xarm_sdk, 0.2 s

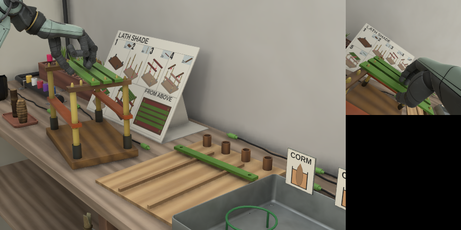R 600 184 253, 28 -4 -96, 94 -17 29, 32, tips 19 30 149, 31 82 150, 8 82 150, -13 49 74. Base. Camera -10 -1100 585, 56 76 -33, 80 -60 -1
arm.set_servo_cartesian([600.0, 184.1, 252.9, 163.4, -0.4, 80.1])
arm.set_gripper_position(239)
arm.move_thumb(19.0, 30.2, 148.6)
arm.move_index(30.8, 81.6, 150.2)
arm.move_middle(8.2, 81.8, 150.1)
arm.move_ring(-13.3, 48.7, 73.8)
base.move(0.0, 0.0, 0.0)

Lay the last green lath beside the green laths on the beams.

arm.set_servo_cartesian([600.3, 183.2, 269.6, 163.5, -0.5, 80.1])
arm.set_gripper_position(243)
arm.move_thumb(19.6, 30.5, 148.6)
arm.move_index(30.8, 81.3, 150.2)
arm.move_middle(8.2, 81.5, 150.1)
arm.move_ring(-13.3, 48.2, 78.6)
base.move(-0.1, 0.0, 0.0)
